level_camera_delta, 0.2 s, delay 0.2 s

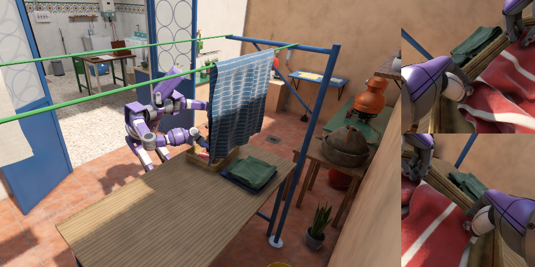R 117 941 1315, 22 97 -9, 90 -24 -36, 0, tips 17 47 121, 21 62 126, 3 59 126, -12 53 122. L 216 942 1455, 16 97 -18, -65 24 72, 0, tips 19 -49 120, 21 -62 126, 3 -57 125, -13 -52 122. Base. Camera 995, 2 50 87, 100 -4 0

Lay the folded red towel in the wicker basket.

R508511494501500503500t503529483i499473488m501488494r500498499 L507511494502500502500t502474484i498527488m502511494r500500500 B500500500
